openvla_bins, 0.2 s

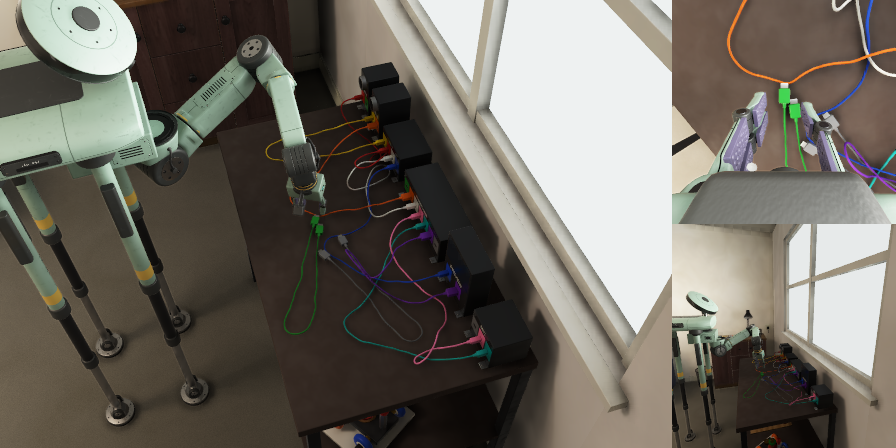R -63 -44 1858, 9 42 90, 97 17 -17, 44. Base. Camera 1483, -3 -64 -77

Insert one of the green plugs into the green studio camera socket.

129 129 137 128 128 128 57 128 128 128
